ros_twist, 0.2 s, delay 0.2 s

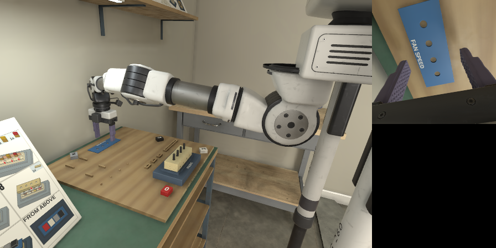R 910 -152 55, -1 0 -100, -100 0 1, 72. Base. Camera 275 495 450, 35 -87 -36, -92 -39 5

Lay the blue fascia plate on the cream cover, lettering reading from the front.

twist: {linear: {x: 0.001, y: 0.000, z: -0.013}, angular: {x: 0.00, y: 0.00, z: 0.00}}
gripper: {position: 0.072}
cmd_vel: {linear: {x: 0.000, y: 0.000}, angular: {z: 0.00}}
